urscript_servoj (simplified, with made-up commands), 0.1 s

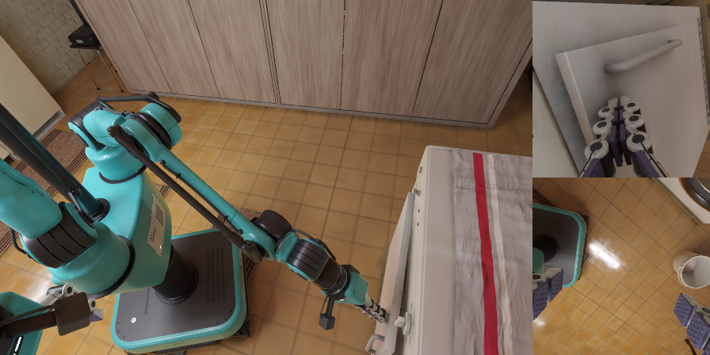R joints 56 -9 84 0 90 -56, 248 -479 1104, 0 0 -100, 0 -100 0, 116. L joints -44 71 124 -12 52 108, 688 -385 712, 56 -31 -77, -67 38 -64, 0. Torso joints 29. Camera 520 -564 1500, -4 64 -77, 98 -13 -15
right: servoj([0.9704, -0.1601, 1.4669, 0.0047, 1.5672, -0.9701])
right: rq_move(0)
left: servoj([-0.7619, 1.2338, 2.1603, -0.2095, 0.9034, 1.8907])
left: rq_move(255)
set_torso([0.029])

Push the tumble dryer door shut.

right: servoj([0.9693, -0.1573, 1.4685, 0.0044, 1.5686, -0.9691])
left: servoj([-0.7625, 1.2835, 2.1029, -0.2367, 0.9058, 1.9247])
left: rq_move(254)
